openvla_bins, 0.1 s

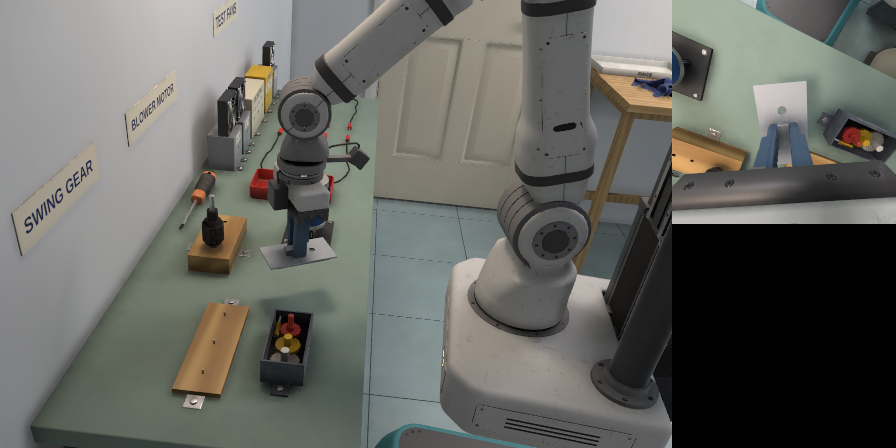R -60 34 904, -8 85 51, 40 50 -77, 13. Camera 589, 7 -86 -51

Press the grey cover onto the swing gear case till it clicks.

126 134 117 131 101 112 1
